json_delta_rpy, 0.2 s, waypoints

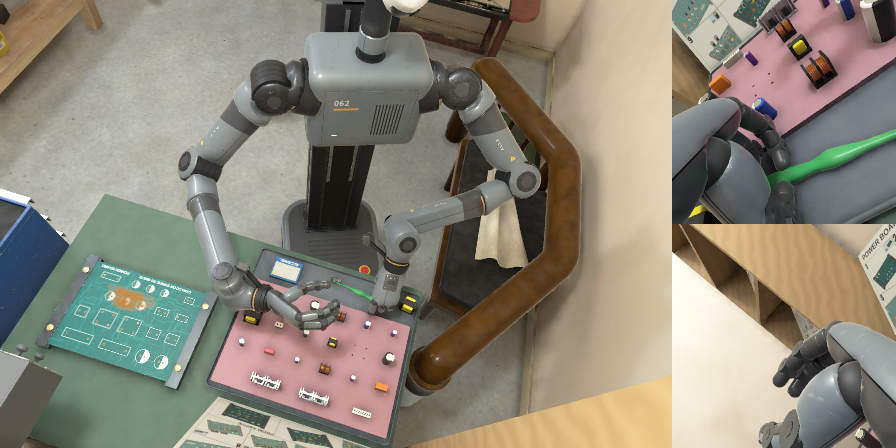R 526 -125 231, -26 96 12, 96 24 18, 36, tips 17 21 124, 26 72 125, 6 73 125, -15 73 121. L 473 27 2, 0 0 -100, -94 33 0, 2, tips 17 -32 107, 25 -56 108, 6 -44 67, -13 -41 59. Base. Camera 863 -225 1164, -48 13 -87, 11 99 8

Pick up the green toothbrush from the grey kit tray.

{"right": {"position": {"x": 0.1, "y": 0.1, "z": 0.0}, "thumb": {"thumb_x": 0.1, "thumb_y": -0.3, "thumb_z": 0.0}, "index": {"index_x": -0.1, "index_y": 0.2, "index_z": 0.0}, "middle": {"middle_x": 0.0, "middle_y": -0.3, "middle_z": 0.2}, "ring": {"ring_x": -0.3, "ring_y": -0.1, "ring_z": 0.0}}, "left": {"position": {"x": 0.0, "y": 0.1, "z": -0.7}, "grip": 0.00, "thumb": {"thumb_x": 1.0, "thumb_y": -4.8, "thumb_z": -1.5}, "index": {"index_x": 0.0, "index_y": 5.1, "index_z": -2.6}, "middle": {"middle_x": 0.0, "middle_y": 0.0, "middle_z": -3.0}, "ring": {"ring_x": 0.1, "ring_y": -0.7, "ring_z": -1.5}}, "base": {"forward": 0.1, "left": 0.0, "turn_left": 0.0}}
